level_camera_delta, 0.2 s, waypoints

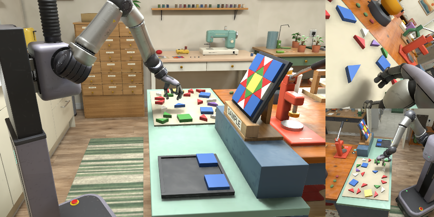R 46 392 1172, 0 100 0, 100 0 -6, 36, tips 13 15 105, 20 64 106, 5 63 105, -8 34 55. Base. Camera 1269, 0 36 93, 100 0 0

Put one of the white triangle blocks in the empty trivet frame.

R462529508501498500499t500500500i500499500m500500500r500500500 B500500500
